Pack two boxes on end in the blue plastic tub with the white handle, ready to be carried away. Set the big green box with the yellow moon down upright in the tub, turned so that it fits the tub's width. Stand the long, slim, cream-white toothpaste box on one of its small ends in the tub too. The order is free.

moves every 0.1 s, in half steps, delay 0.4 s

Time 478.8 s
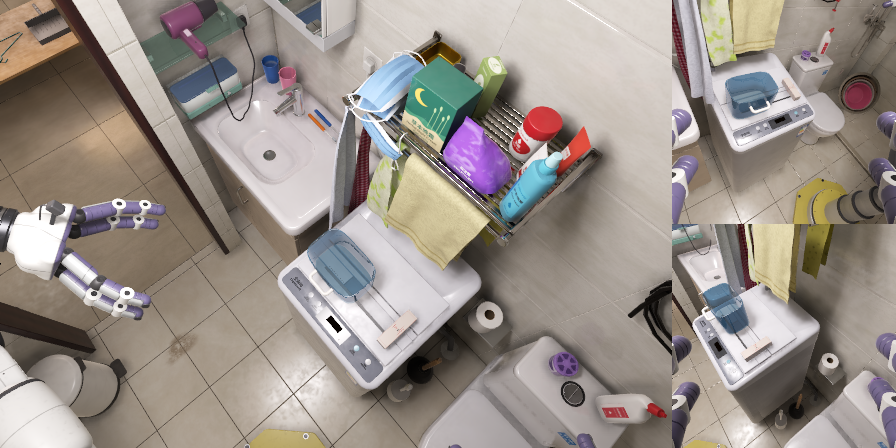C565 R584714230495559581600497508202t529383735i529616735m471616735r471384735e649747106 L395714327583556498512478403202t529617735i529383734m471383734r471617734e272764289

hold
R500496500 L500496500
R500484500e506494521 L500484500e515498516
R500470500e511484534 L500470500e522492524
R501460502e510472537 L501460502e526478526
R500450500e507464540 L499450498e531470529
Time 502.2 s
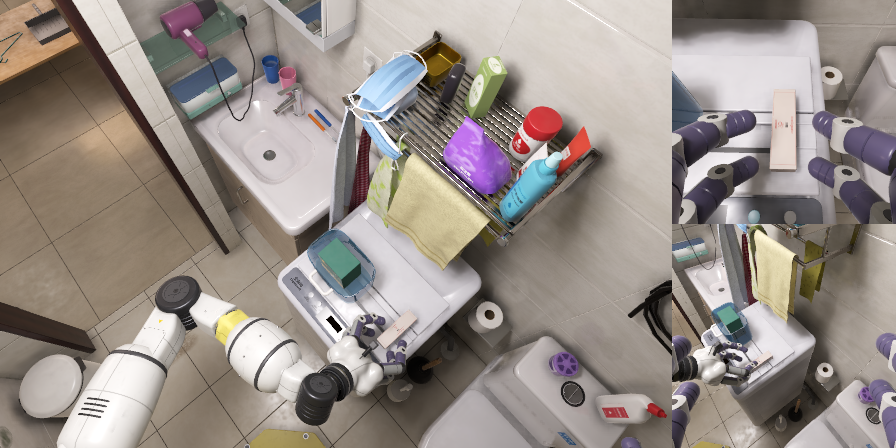C565 R584682230495559581600497508202t529383735i529616735m471616735r471384735e653724126 L537811299557565550566500425061t529543734i529457734m471458734r471542734e394785319

L504526505t500498501i500500501m500498501r500502501
L503516503t500497500i500503499m500503499r500497499
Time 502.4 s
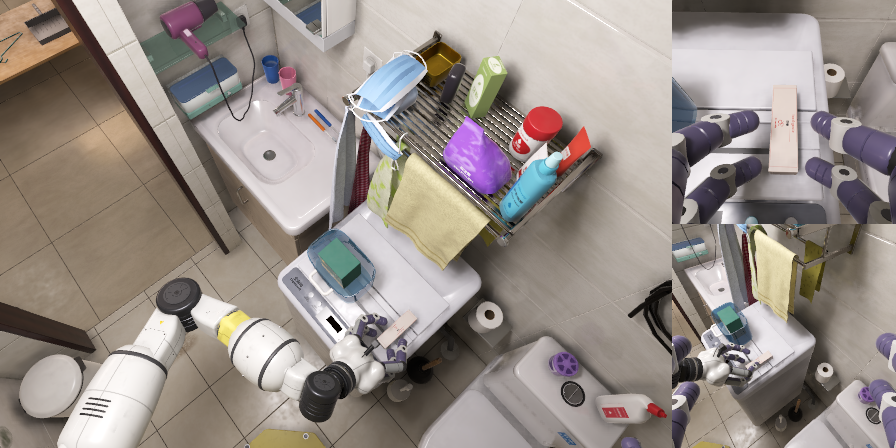C565 R584682230495559581600497508202t529383735i529616735m471616735r471384735e653724126 L539817301557566550566500425056t529542734i529460734m471461734r471539734e393788319

L503510501t500500501i500498501m500497501r500503501
hold
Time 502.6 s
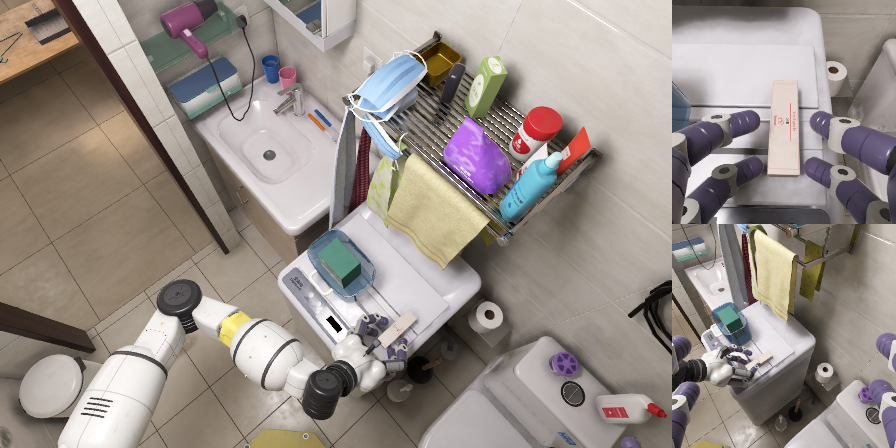C565 R584682230495559581600497508202t529383735i529616735m471616735r471384735e653724126 L540822302557565550566501425055t529541734i529461734m471463734r471537734e393790318

hold
L500500500t500494500i500505500m500505500r500495500
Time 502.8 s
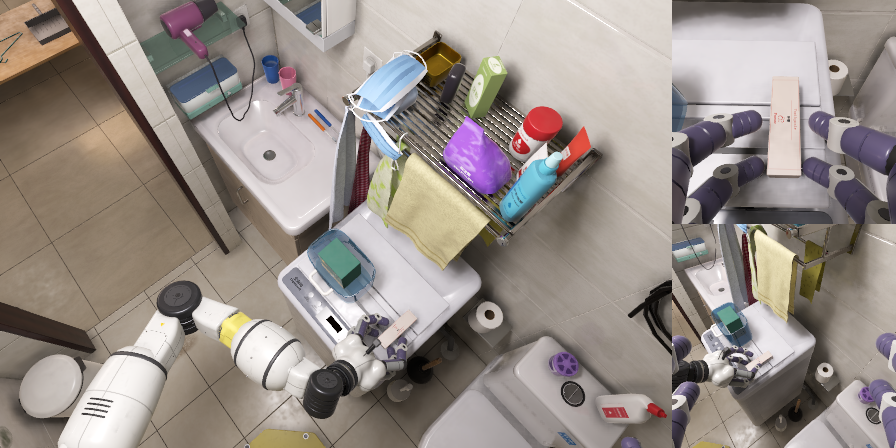C565 R584682230495559581600497508202t529383735i529616735m471616735r471384735e653724126 L540824303557565550566500425051t529539734i529463734m471464734r471536734e392791318

Lt500489500i500511500
Lt500494500i500505500m500505500r500495500
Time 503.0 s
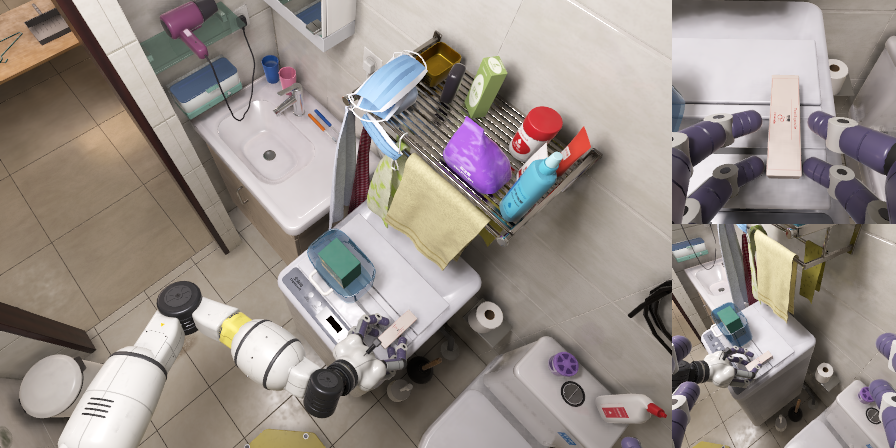C565 R584682230495559581600497508202t529383735i529616735m471616735r471384735e653724126 L541825303557565550566500425051t529539734i529462734m471463734r471537734e392792317

Lt500495500i500505500m500505500r500495500
Li500503500m500505500r500495500
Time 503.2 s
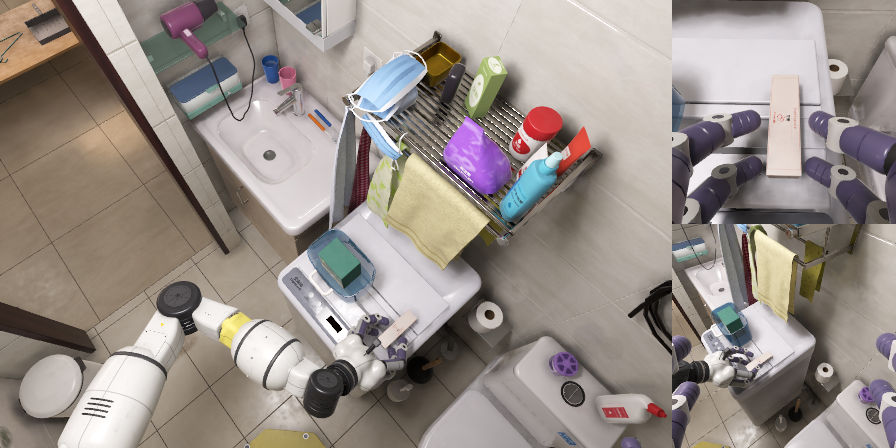C565 R584682230495559581600497508202t529383735i529616735m471616735r471384735e653724126 L541825303557565550566500425052t529539735i529462735m471462735r471538735e392792317

Lt500498499i500503499m500502499r500497499
Lt500496499i500506498m500506498r500493498
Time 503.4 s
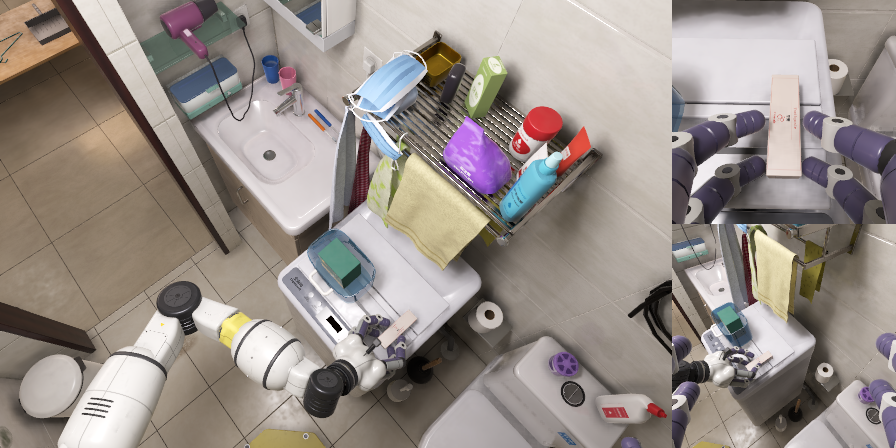C565 R584682230495559581600497508202t529383735i529616735m471616735r471384735e653724126 L541825303557565550566500425037t529531735i529469735m471467735r471533735e392792317

Lt500494498i500510497m500511496r500489496
Lt500493498i500510497m500513496r500487496
